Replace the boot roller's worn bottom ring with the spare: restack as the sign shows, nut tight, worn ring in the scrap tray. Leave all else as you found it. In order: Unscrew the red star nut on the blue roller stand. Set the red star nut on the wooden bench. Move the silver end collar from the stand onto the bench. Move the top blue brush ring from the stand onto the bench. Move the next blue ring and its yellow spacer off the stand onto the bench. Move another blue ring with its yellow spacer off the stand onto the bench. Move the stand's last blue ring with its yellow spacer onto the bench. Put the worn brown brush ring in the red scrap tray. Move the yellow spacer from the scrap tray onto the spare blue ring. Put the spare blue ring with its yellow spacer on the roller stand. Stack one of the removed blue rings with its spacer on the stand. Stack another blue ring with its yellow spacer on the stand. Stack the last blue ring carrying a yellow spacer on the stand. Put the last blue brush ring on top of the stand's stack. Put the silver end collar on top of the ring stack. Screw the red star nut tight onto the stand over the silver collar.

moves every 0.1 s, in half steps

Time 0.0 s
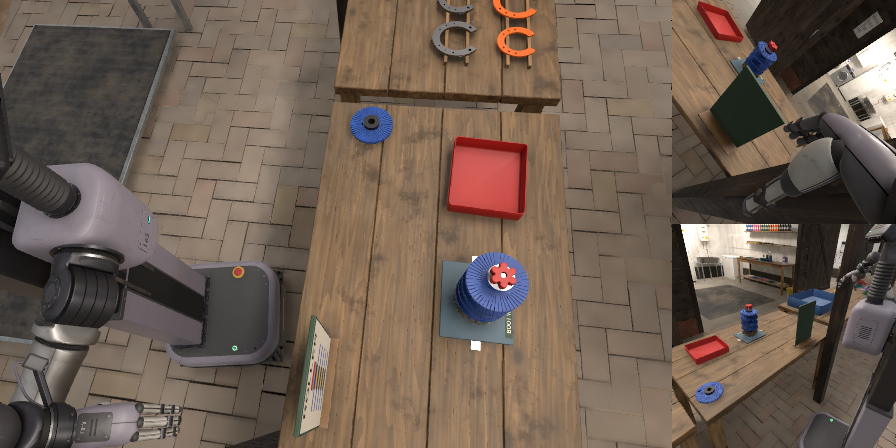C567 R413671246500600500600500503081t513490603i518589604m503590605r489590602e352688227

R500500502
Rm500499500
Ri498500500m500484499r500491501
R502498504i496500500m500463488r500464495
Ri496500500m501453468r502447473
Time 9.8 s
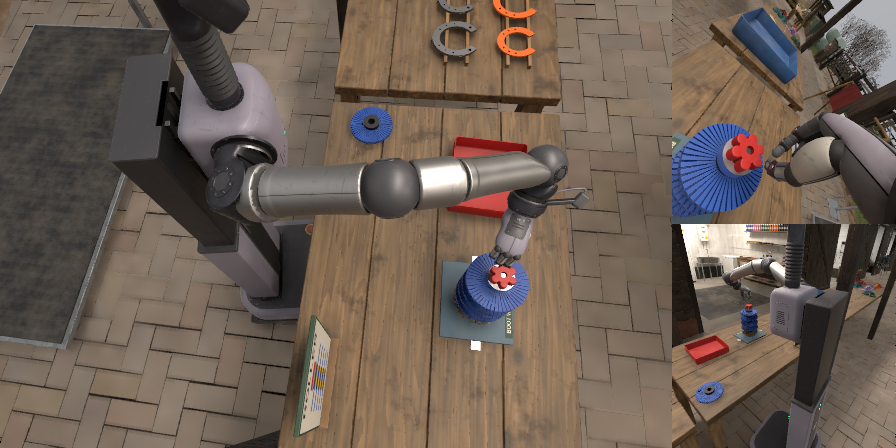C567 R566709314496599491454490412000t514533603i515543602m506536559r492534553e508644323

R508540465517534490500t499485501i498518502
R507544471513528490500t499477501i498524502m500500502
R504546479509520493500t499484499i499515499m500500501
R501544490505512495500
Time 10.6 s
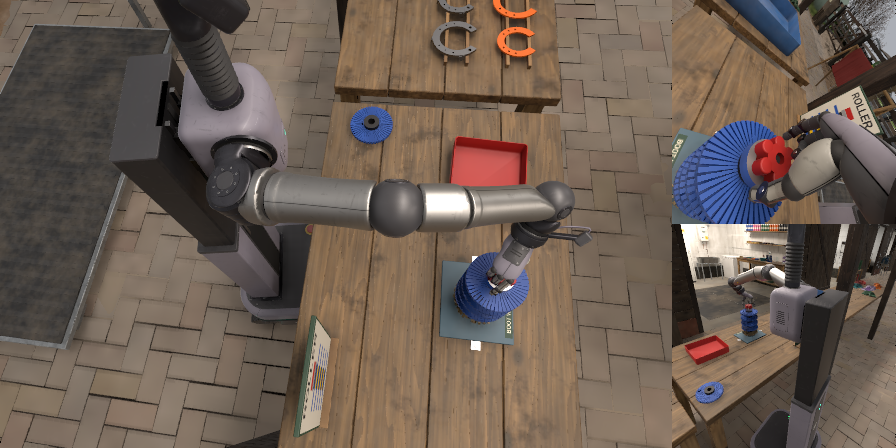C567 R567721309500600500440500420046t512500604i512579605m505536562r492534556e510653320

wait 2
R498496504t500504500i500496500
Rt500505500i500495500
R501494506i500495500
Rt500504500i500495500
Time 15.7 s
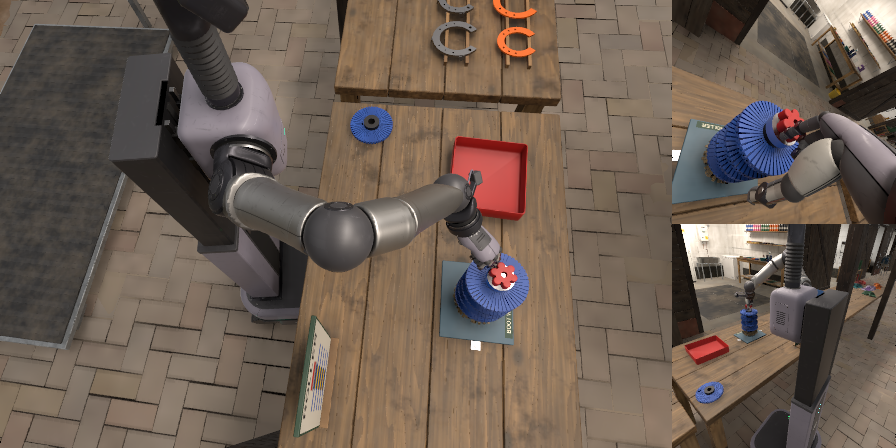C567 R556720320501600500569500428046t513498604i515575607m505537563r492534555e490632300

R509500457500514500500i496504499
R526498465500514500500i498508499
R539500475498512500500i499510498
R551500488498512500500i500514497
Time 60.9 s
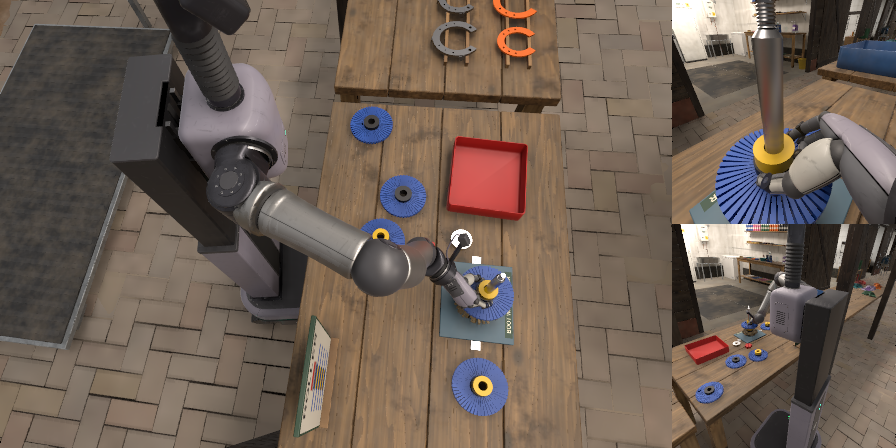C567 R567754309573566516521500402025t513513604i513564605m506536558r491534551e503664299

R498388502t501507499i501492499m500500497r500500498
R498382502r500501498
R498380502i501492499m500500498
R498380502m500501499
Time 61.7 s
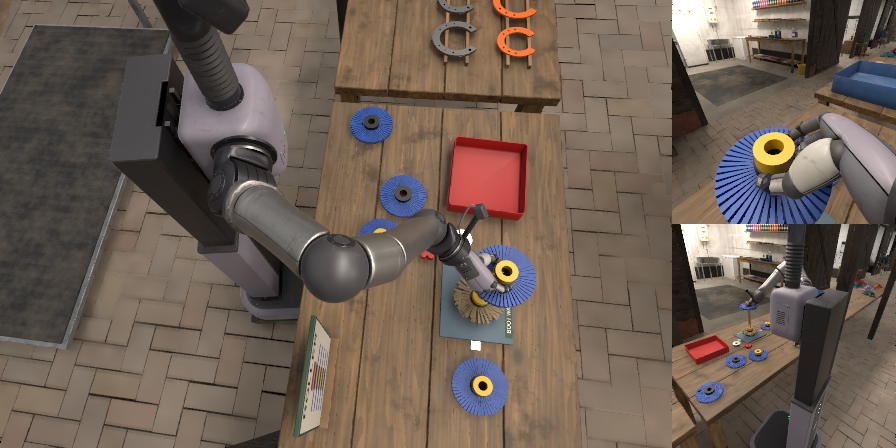C567 R566715309573567516521500402026t513512605i512564605m506538553r491536548e488639292

R465392508t502516498i502484497r500501499
R435420514t501517497
R408462519i502484497
R390504521500502500500
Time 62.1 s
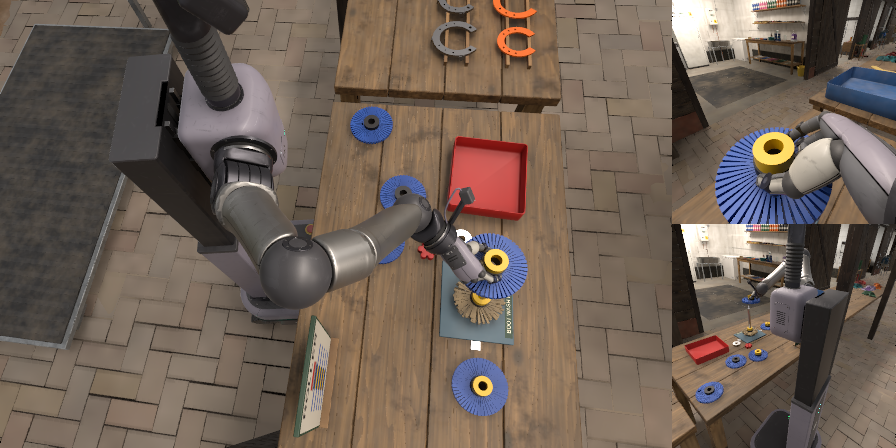C567 R556704311573567516521500402026t513512604i512564605m506538553r491536547e476631289

R394548521
R412588519
R431616516500502500500
R443632513
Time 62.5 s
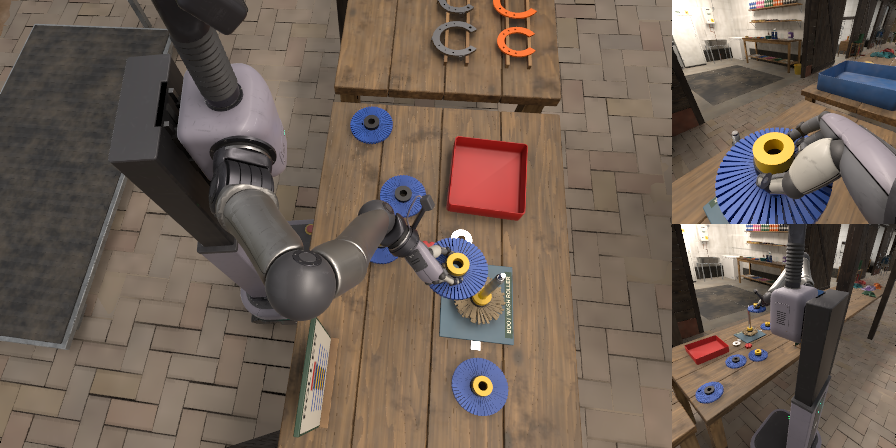C567 R543715313573566515520500402026t512512604i512564605m506538553r491536547e478636286

R447638512
R449640512500502502500
R449640512
R449640512t502515498i502485497
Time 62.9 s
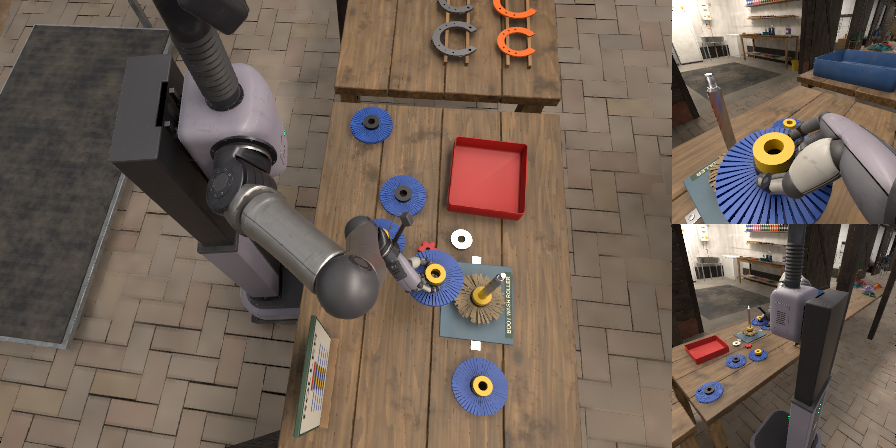C567 R534741314573567514519500402026t512512604i512564605m506538553r491536547e491651289

R447640512t502516497i502483497
R447640512500502500500
R453638510
R463632508
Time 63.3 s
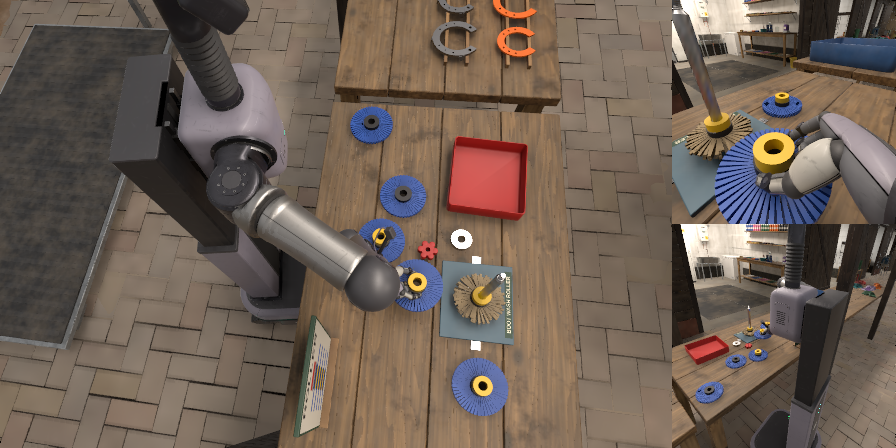C567 R526763316574567513518499402026t513512604i512564605m506538553r491536547e500672295

R474616505
R484592504
R492562503
hold
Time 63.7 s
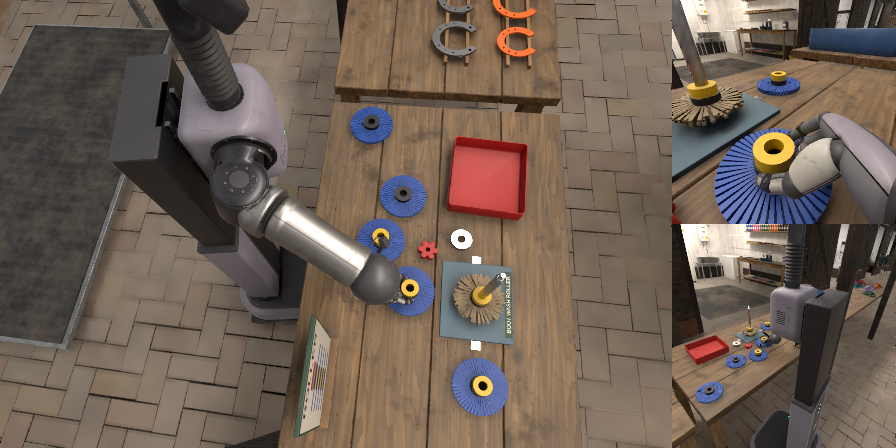C567 R524778316574567513518499402026t513512604i512564605m506538553r491536547e502687301

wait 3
Rt500513498i501488498
Rt500504500i500496500
R500498502t500499500i500501500
R498494500t500498500i500502500
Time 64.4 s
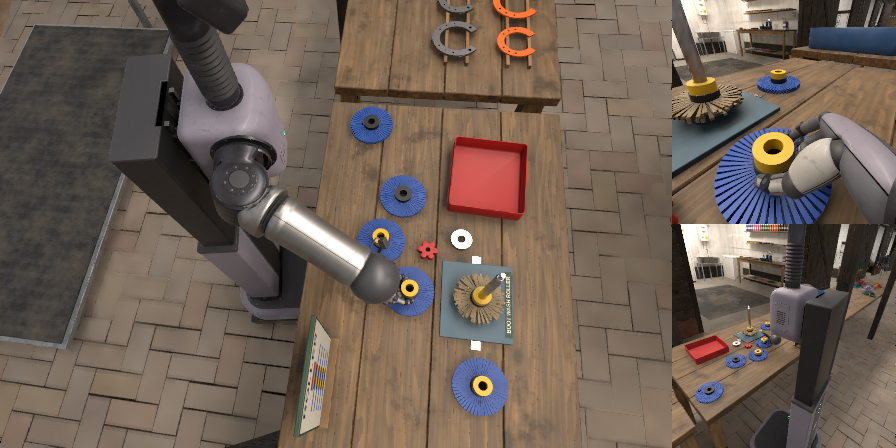C567 R524779316573567513518499402029t513511605i512565606m506538553r491536547e502688301

R488476499t500497500i500503500
R481454496t500496500i500504500
R489440491t500490500i500512500m500499504r500499504
R510436485500498502500t500493500i500510500m500498506
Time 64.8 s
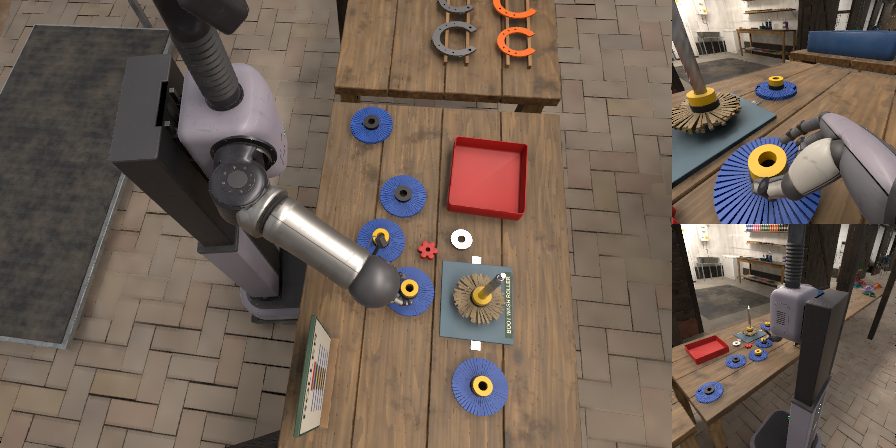C567 R522772315573567513518500402039t513504605i512574606m506537555r491536549e501684299

R548446476m500499507r500499504
R585458468498496504500m500500505r500499504
R610466463499496506500m500500504r500499504
R626472463499496506500
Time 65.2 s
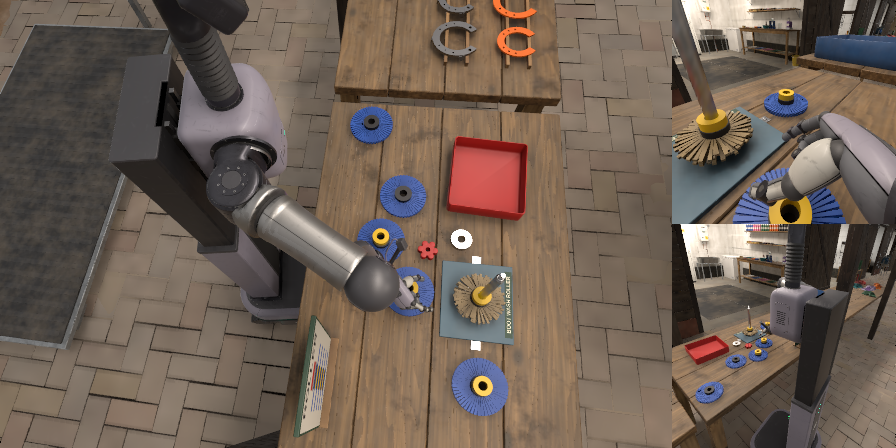C567 R535765310571569514520500402043t513501605i512577606m506536561r491534554e500673295

R634486472t499500500r500499502
R635504482498498504500
R623522499
R606532509
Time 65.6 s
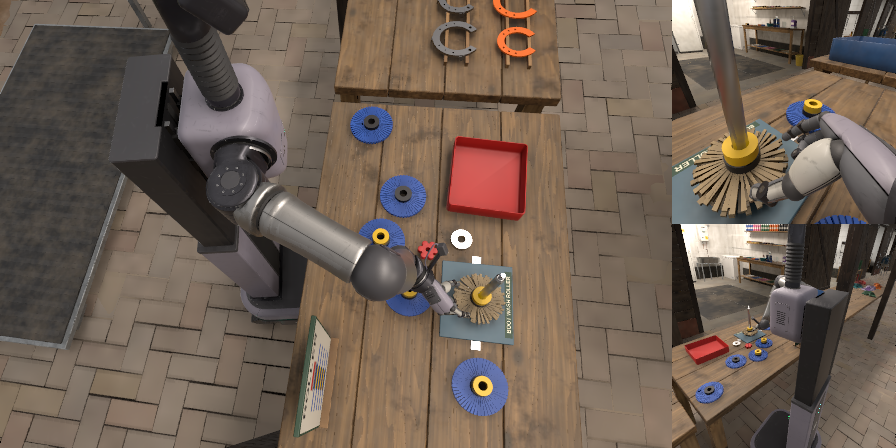C567 R557767307569571515521500402043t512501605i512577606m506536562r491533555e503670299

R580532515
R558526513
R533516510
hold
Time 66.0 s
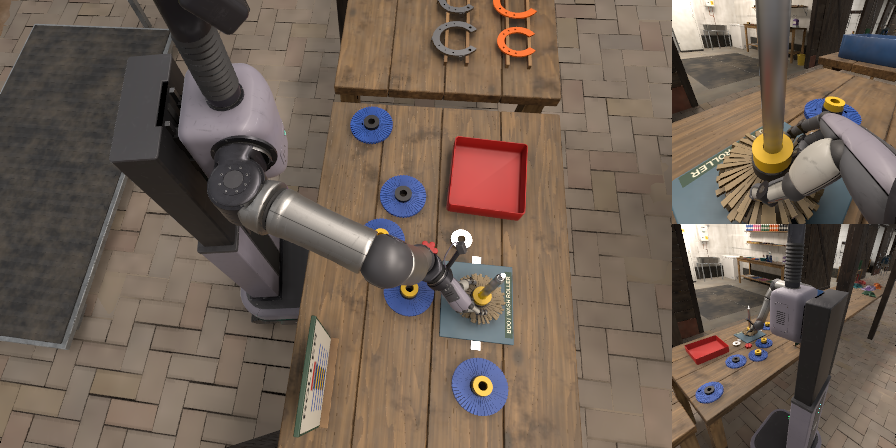C567 R566771309569571515521500402043t512501605i512577606m506536562r491533555e506675305

hold
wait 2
Rt500504500i500498500
Rt500510500i500491500m500500498r500501498
Rt500516500i501485500m500500497r500500497
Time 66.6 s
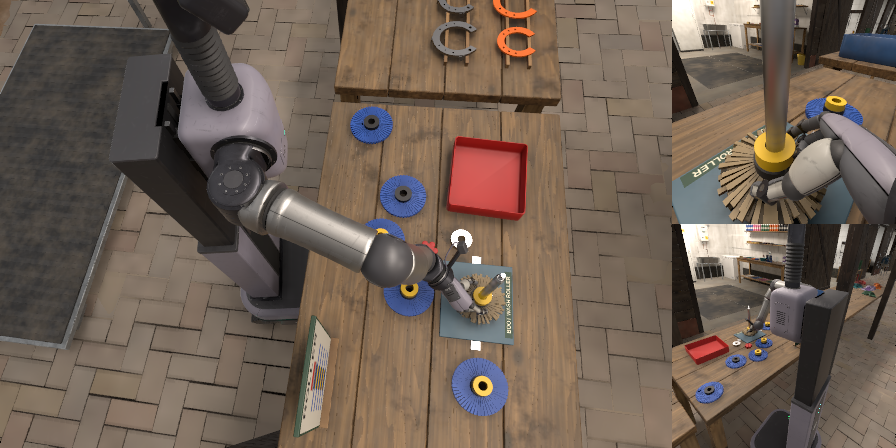C567 R566771309569571515521500402038t513505605i512575606m506536562r491534555e507675305

Rt500516499i501485499
R500494500t500515498i501486498m500500497r500500498
R500472500500498500500t500515497i501485497m500500497r500500498
R500442500t500515497i501484497r500500498
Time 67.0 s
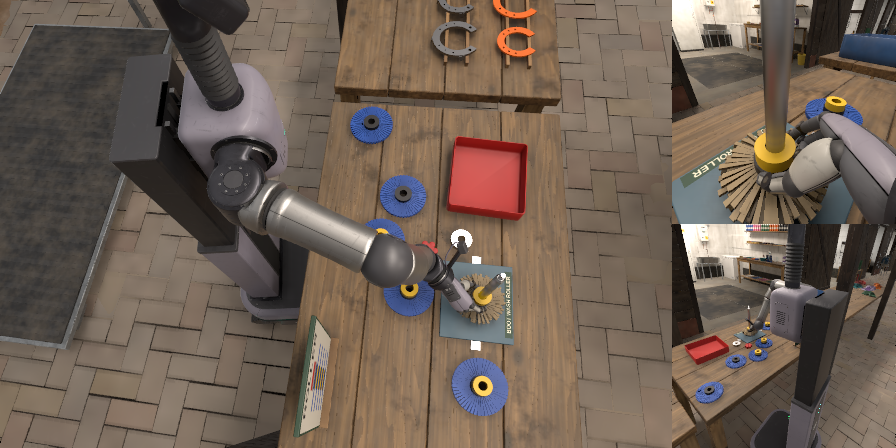C567 R567770309569571515521500402025t513514604i513566605m506536558r491534552e506674305

R498412500500496498500t502516497m500500497r500500498
R498392502500496498500t502513498i502487498r500500498e473416463
R498384502500494500500t502515497i502485497m500500498r500501498e465412460
R498380502500494500500i502484497m500501498r500501498
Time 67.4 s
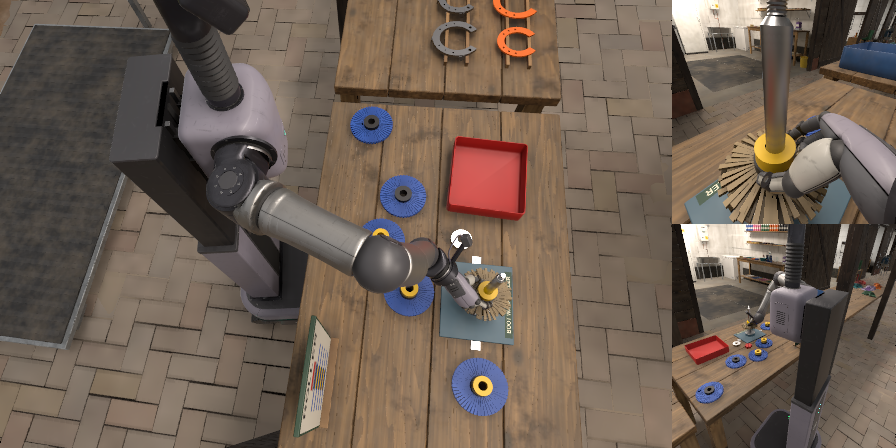C567 R567755309569570517524500403025t513514604i513566605m506536555r491534549e503662300

R498380502500494500500t501516497
R498380502500494500500i501485497r500501498
R498380502500494500500
R498378502500494500500
